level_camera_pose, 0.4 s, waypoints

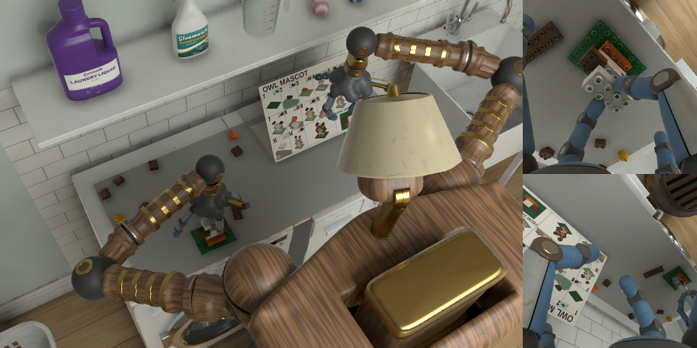R 318 1292 1105, 0 100 0, -87 0 -50, 44, tips 0 -32 179, 146 0 158, 0 32 179, -146 0 158. L -80 1551 860, -1 100 -1, 47 0 -88, 25, tips 0 22 178, 117 0 176, 0 -22 178, -117 0 176. Base. Camera 1674, 4 83 56, 100 -5 0
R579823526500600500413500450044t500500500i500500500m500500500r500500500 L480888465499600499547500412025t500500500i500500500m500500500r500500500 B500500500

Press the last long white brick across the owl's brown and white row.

R579823526500600500413500450043i501500499r499500499 L481892465499600499546500411011t500479486i498500501m500533478r502500501
